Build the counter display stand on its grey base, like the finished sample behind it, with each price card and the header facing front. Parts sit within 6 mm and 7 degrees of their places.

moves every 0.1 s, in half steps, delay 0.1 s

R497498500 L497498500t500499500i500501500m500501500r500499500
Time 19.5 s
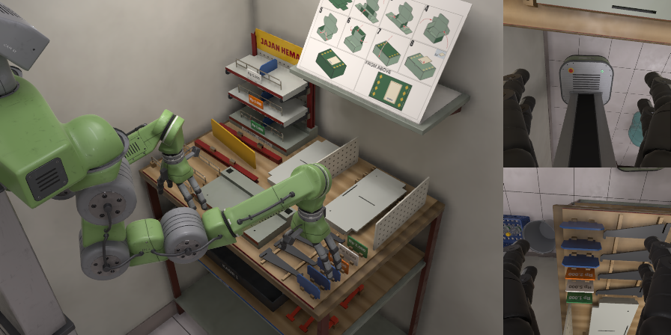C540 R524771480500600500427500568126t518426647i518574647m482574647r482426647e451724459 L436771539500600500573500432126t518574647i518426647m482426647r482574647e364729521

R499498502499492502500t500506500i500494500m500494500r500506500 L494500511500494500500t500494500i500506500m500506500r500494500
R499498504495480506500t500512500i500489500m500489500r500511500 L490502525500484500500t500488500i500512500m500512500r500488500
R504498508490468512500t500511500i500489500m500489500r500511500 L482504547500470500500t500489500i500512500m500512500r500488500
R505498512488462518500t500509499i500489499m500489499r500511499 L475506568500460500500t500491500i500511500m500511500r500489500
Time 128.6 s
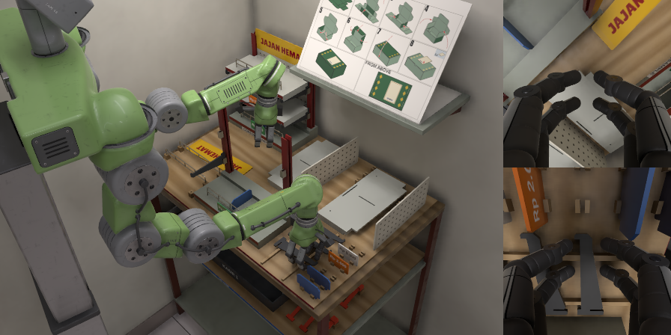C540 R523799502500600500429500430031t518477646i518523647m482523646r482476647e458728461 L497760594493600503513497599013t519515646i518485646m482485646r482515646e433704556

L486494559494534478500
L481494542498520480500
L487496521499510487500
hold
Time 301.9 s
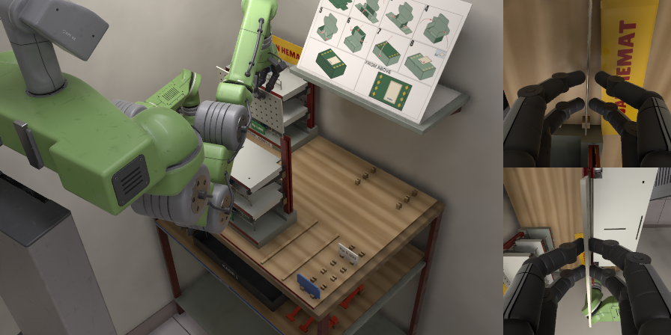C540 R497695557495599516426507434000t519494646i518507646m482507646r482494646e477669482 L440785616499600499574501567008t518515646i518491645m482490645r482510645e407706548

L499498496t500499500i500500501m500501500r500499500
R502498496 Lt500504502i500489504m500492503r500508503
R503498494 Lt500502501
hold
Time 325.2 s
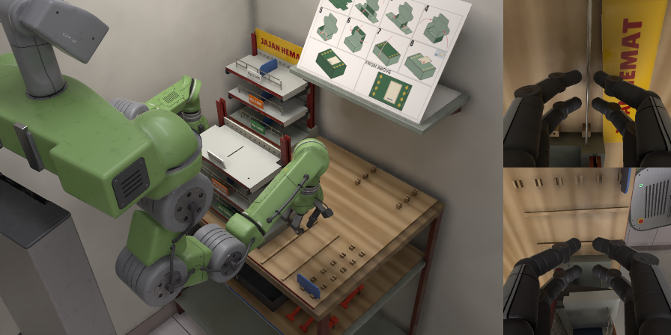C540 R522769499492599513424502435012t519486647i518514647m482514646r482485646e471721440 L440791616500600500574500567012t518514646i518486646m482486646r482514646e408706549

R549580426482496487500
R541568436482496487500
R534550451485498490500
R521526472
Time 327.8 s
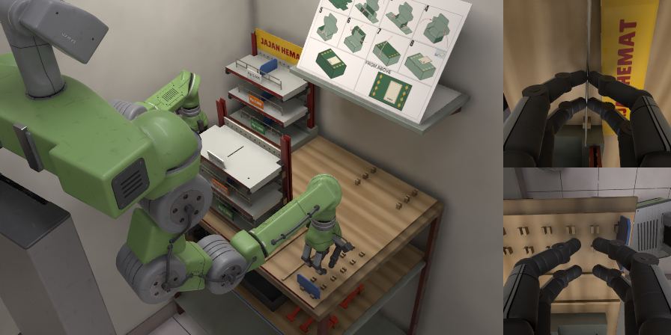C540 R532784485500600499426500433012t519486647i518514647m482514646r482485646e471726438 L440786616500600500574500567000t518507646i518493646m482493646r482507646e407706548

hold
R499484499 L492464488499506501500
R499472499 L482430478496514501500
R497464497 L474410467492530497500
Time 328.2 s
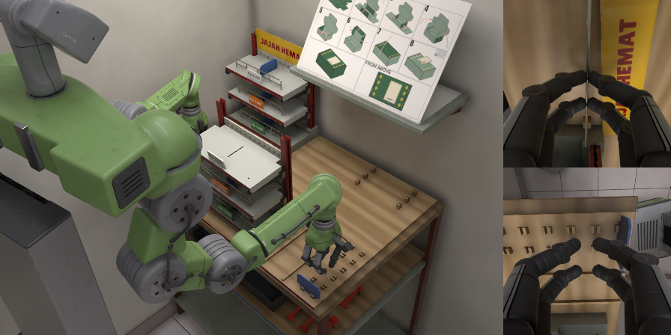C540 R532782485500600499426500433012t519486647i518514647m482514646r482485646e471725438 L439779614499600499577501563000t518507646i518493646m482493646r482507646e406706545

R497466497 L466410455487542495500
R499476499 L462406448487548495500
L462404440487546493500
L466400433488538490500
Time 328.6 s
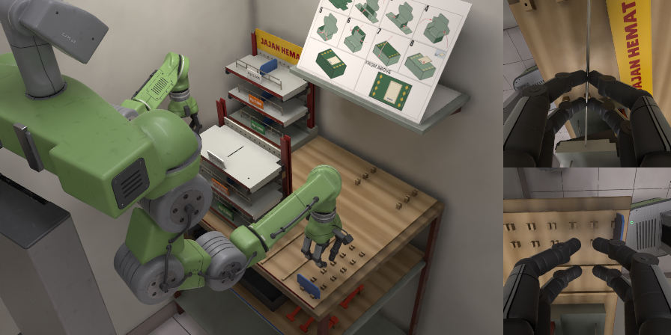C540 R532777485500600499426500433012t519486647i518514647m482514646r482485646e471723438 L433763606502600493592502540000t518507646i518493646m482493646r482507646e400703538

L478398427489530488500
L501398422492520486500
L525404421493508481500
L554420432498488480500
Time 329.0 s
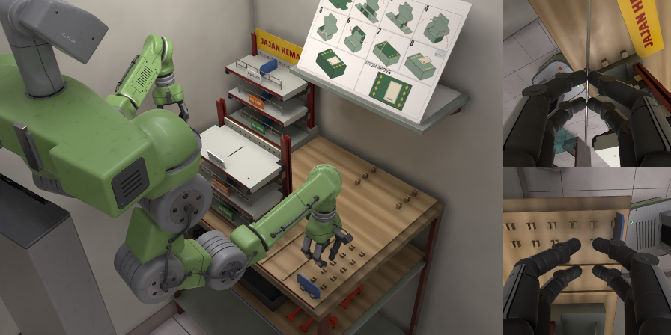C540 R532777485500600499426499433012t519486647i518514647m482514646r482485646e471723438 L431743591510599487597494523000t518507646i518493646m482493646r482507646e395695528

L579436444501470480500
L595450449503460489500
L601456446506458500500
L604460438508458514500
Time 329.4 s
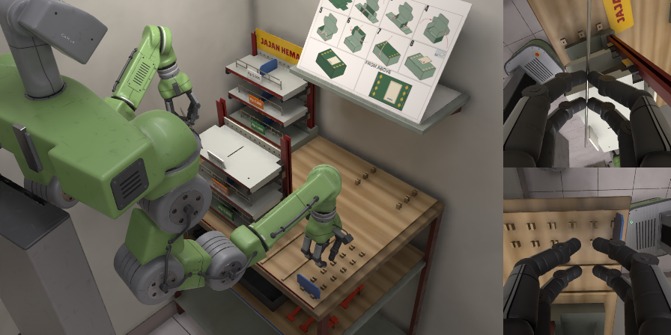C540 R532777485500600499426500433012t519486647i518514647m482514646r482485646e472723438 L450729579521598494587484546000t518507646i518493646m482493646r482507646e400698521

L601460432508458523500
L585464436506466524500
L565470449505478520500
L533482471503488511500
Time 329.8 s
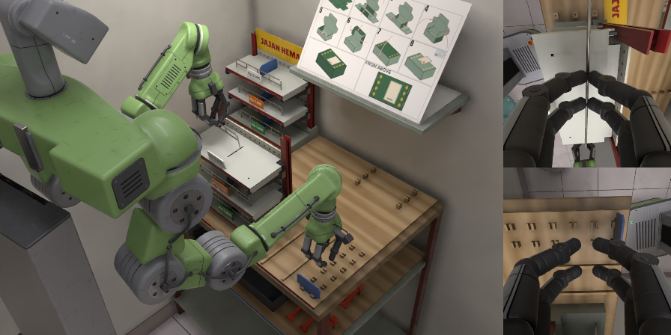C540 R532777485500600499426500433012t519486647i518514647m482514646r482485646e471723438 L467723568507600502577493564000t518507646i518493646m482493646r482507646e412691517

hold
L494500500
hold
hold
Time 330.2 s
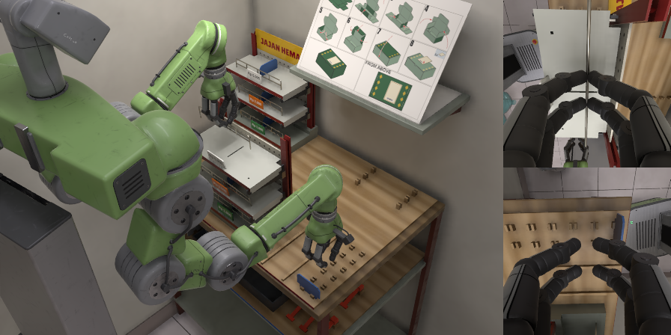C540 R532777485500600499426500433012t519486647i518514647m482514646r482485646e471723438 L469722565503600503574495567000t518507646i518493646m482493646r482507646e414690517

hold
hold
R496498498 L500500500
L499500501
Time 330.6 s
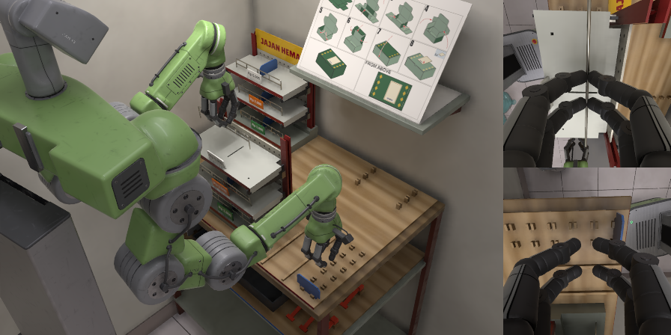C540 R532777485500600499426500433012t519486647i518514647m482514646r482485646e471723438 L470722566504600503575495567000t518507646i518493646m482493646r482507646e414690517

hold
hold
hold
B496501500
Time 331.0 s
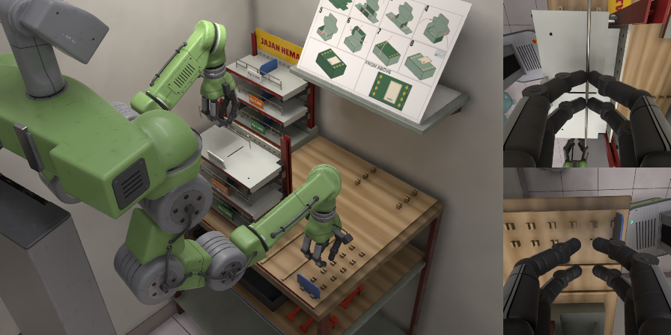C540 R532777485500600499426500433012t519486647i518514647m482514646r482485646e471723438 L470722566504600503575495567000t518507646i518493646m482493646r482507646e414690517

B484503500
R497498497 B471506499
B466507499
B473506499
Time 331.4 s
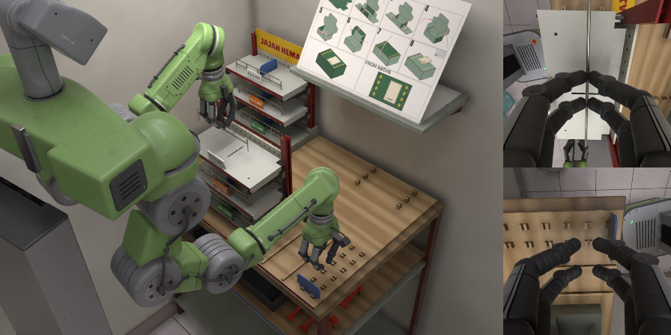C540 R526778479500600499426499433012t519486647i518514647m482514646r482485646e464723431 L464723560503600503575496566000t518507646i518493646m482493646r482507646e406690510

hold
hold
hold
hold
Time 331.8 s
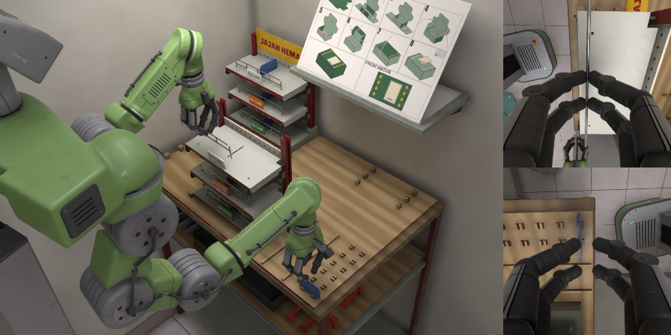C540 R522777475500600499426500433012t519486647i518514647m482514646r482485646e462723429 L459722556504600503575495566000t518507646i518493646m482493646r482507646e405690508

hold
hold
hold
hold
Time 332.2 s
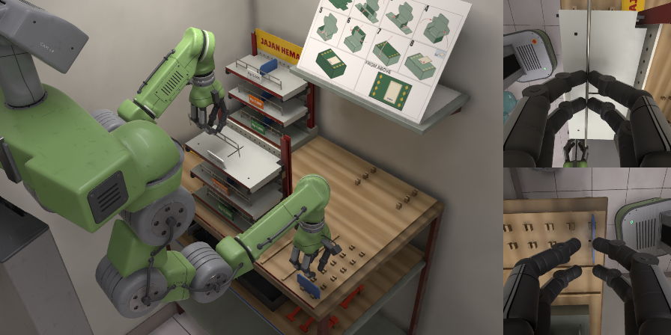C540 R524778477500600499426499433012t519486647i518514647m482514646r482485646e462723429 L461722558503600503575495566000t518507646i518493646m482493646r482507646e404690508

hold
hold
R506520506 L516508493
R503532503 L522510474
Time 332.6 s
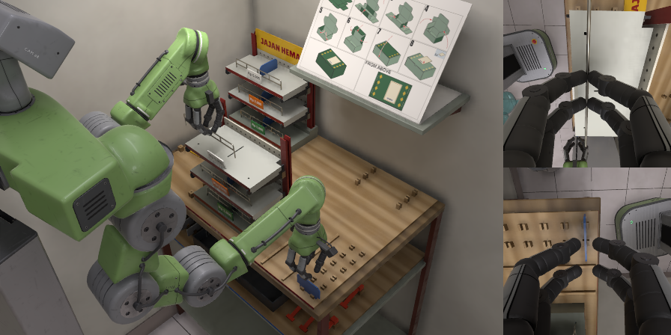C540 R522777476500600499426500433012t519486647i518514647m482514646r482485646e462724429 L460722557504600503575495566000t518507646i518493646m482493646r482507646e405690508

R499540499 L528514454e509506478
R496538496 L531520446
R494526494 L524530455
L512538478500500500500
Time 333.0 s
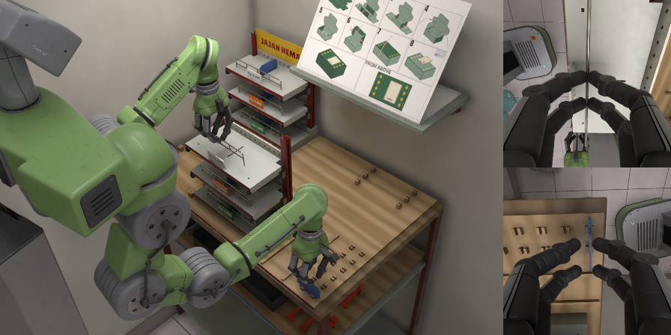C540 R523786476500600499426499433012t519486647i518514647m482514646r482485646e462727429 L468727547504600503575495566000t518507646i518493646m482493646r482507646e407693504

R499500501 L503528494e504516499
L501512501
L499500501
hold
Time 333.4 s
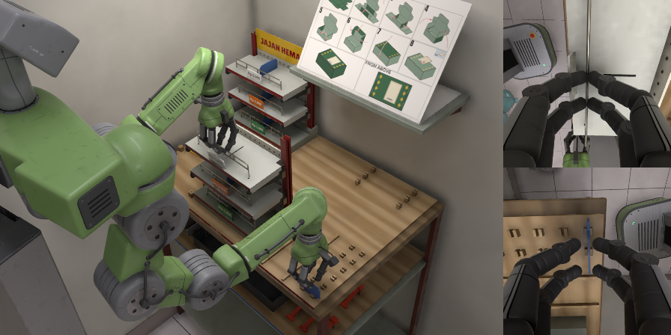C540 R523787476500600499426499433012t519486647i518514647m482514646r482485646e462726429 L469731547503600503575496566000t518507646i518493646m482493646r482507646e407695503

hold
hold
L496498496
R496498498 L496498498
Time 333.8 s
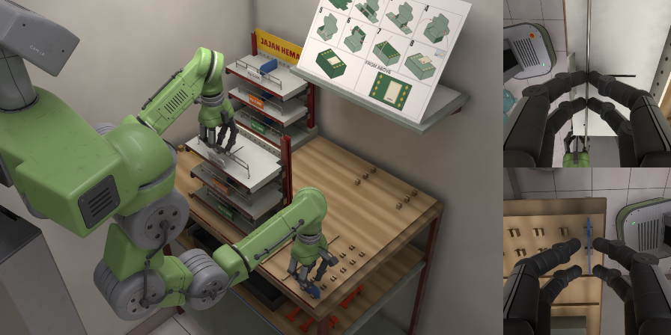C540 R523786476500600499426500433012t519486647i518514647m482514646r482485646e462726429 L468731547503600503575495566000t518507646i518493646m482493646r482507646e407695503

L496498498
hold
hold
L496498501
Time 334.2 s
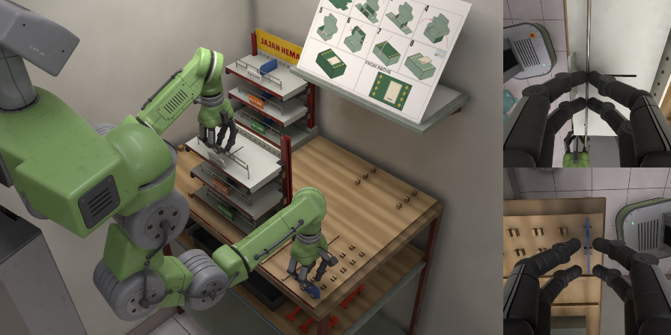C540 R523786476500600499426500433012t519486647i518514647m482514646r482485646e461726429 L468731547503600503575495566000t518507646i518493646m482493646r482507646e406695503

R499498499 L496500501
L496500501500498500500
hold
hold
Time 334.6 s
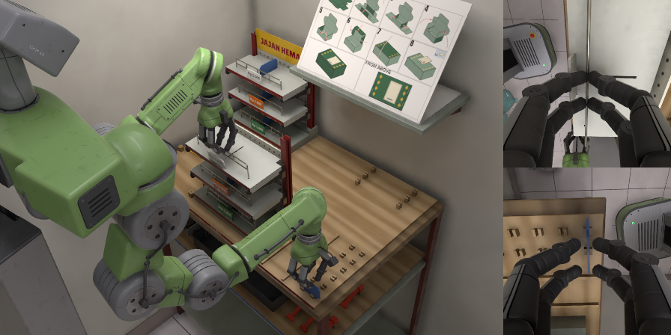C540 R523786476500600499426500433012t519486647i518514647m482514646r482485646e462726429 L468731547503600503574496567000t518507646i518493646m482493646r482507646e406695503

hold
hold
hold
L497500500
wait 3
L497498497
L496498496
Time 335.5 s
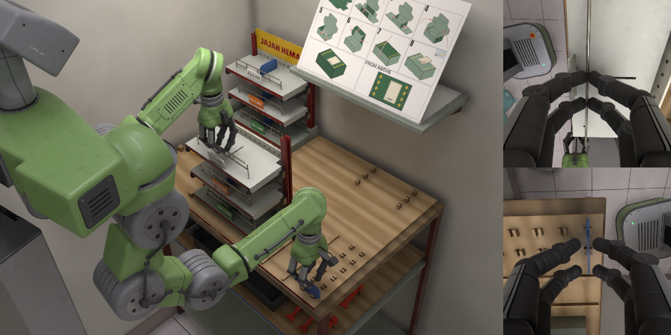C540 R523786476500600499426500433012t519486647i518514647m482514646r482485646e462726429 L468731547503600503574496567000t518507646i518493646m482493646r482507646e406696503

hold
hold
hold
L496498498500502500500
hold
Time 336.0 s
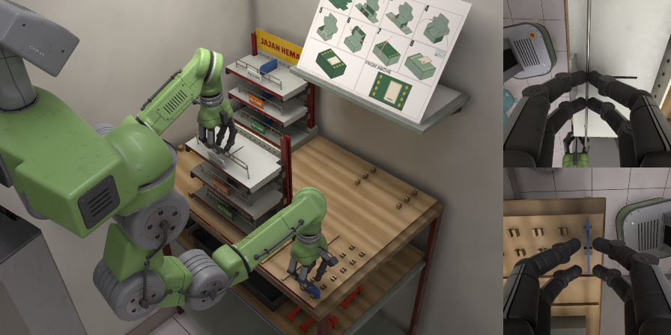C540 R523786476500600499426500433012t519486647i518514647m482514646r482485646e462726429 L468731547503600503574496567000t518507646i518493646m482493646r482507646e406696503

hold
L497496497
hold
hold
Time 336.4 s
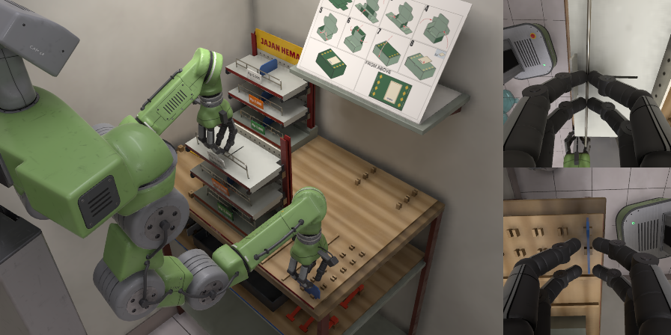C540 R523786476500600499426500433012t519486647i518514647m482514646r482485646e462726429 L467731546503600503575496566000t518507646i518493646m482493646r482507646e406695503

L497500500
L497502500
L497502500
L496504498
L497502497
